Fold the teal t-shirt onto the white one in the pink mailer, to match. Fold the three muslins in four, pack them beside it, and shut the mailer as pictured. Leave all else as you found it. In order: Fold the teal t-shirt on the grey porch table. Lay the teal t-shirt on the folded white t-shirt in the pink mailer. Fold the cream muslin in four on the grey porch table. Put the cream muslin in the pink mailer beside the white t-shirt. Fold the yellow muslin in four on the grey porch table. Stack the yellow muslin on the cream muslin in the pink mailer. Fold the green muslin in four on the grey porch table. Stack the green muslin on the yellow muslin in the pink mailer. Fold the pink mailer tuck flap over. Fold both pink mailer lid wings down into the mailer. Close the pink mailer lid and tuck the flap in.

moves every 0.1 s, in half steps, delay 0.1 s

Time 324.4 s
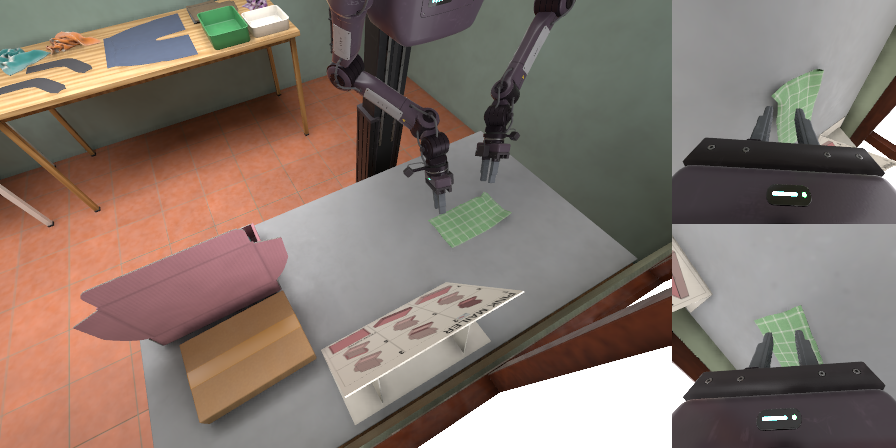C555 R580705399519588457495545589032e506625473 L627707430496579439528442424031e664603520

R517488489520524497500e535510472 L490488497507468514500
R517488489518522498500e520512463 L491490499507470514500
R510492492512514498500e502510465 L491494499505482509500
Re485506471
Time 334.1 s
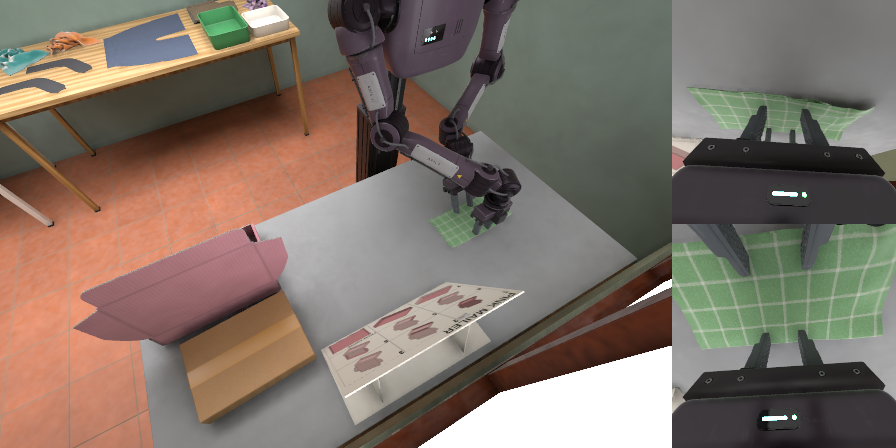C555 R615720388503600495589500546040e534643424 L605717409524587456588499547048e627648509

hold
hold
hold
hold
R497504503500500500495
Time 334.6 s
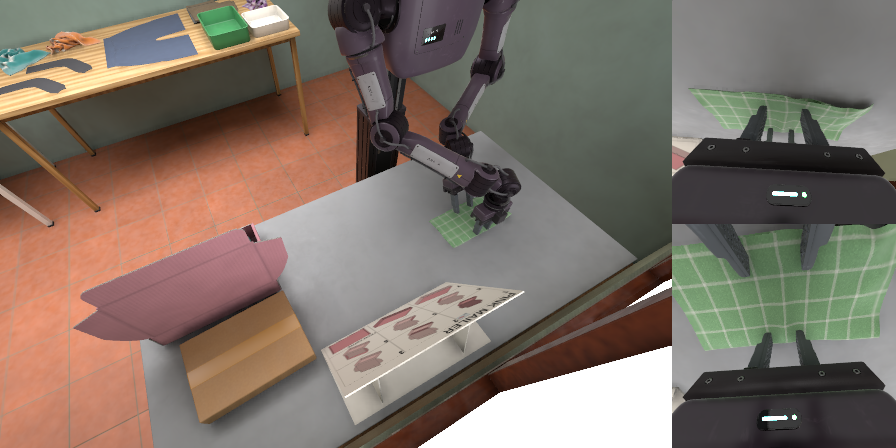C555 R615720389503600495589500546034e534643424 L605717409524587456588500547048e627648509

hold
R497504503501500502495
hold
hold
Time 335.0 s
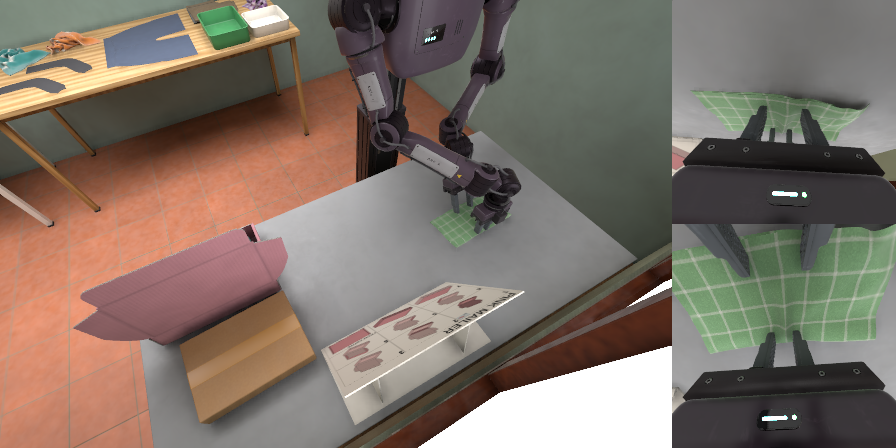C555 R615720389502600495589500546024e534643424 L605717409524587456588499547048e627648509

R495504504500500500495
hold
hold
R495504504500500500494
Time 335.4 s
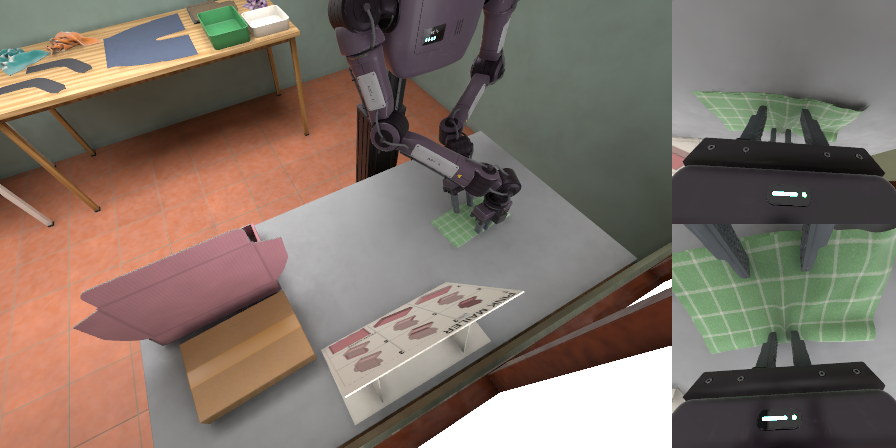C555 R615720389502600495589500546019e534643424 L605717409524587456588499547048e627648509

hold
hold
R497504503500500500496
hold
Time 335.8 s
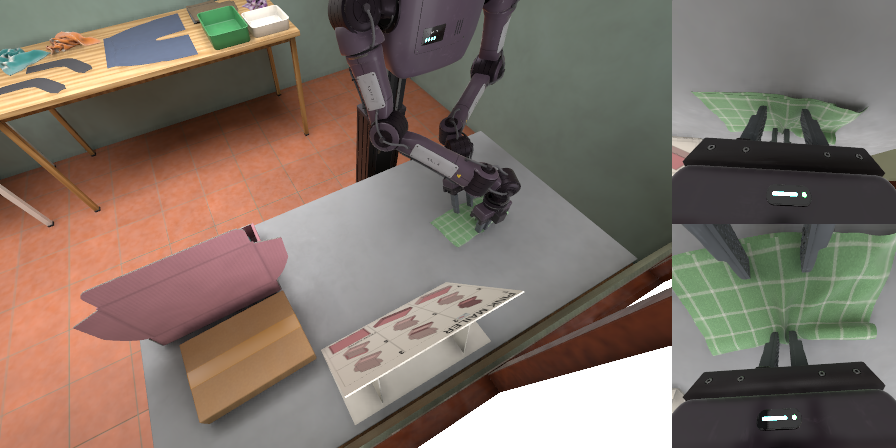C555 R615720389503600495589500546014e534643425 L605717409524587456588499547048e627648509

R495506504
R495506504501498502494
R495506504501498502494
R497504503500500500495
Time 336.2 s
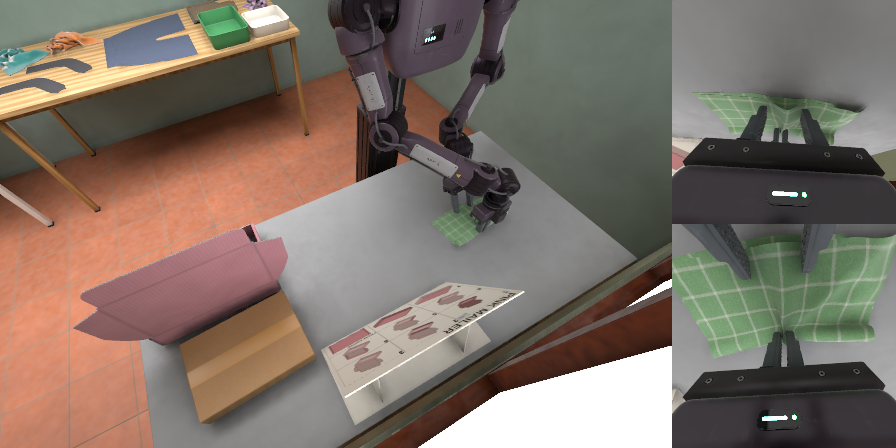C555 R615720389502600495589500546002e534643425 L605717409524587456588499547048e627648509

hold
hold
hold
hold
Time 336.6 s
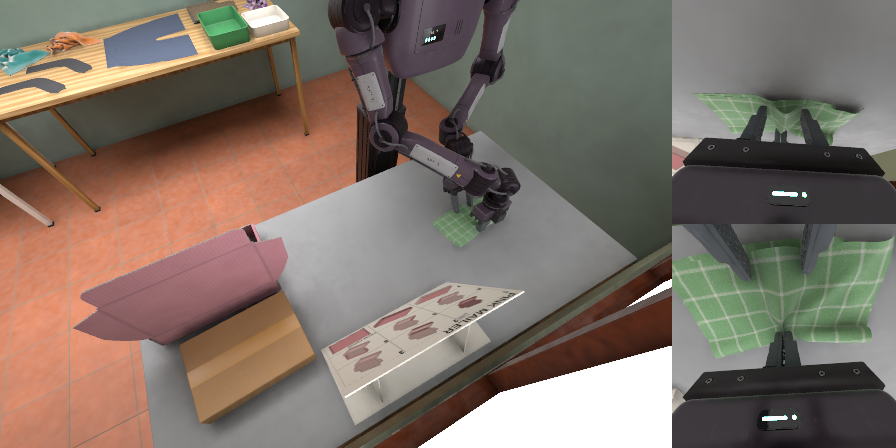C555 R615720389503600495589500546002e534644425 L605717409524587456588499547048e627648509

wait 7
R497498503
R496490501
R499482498
R499478498
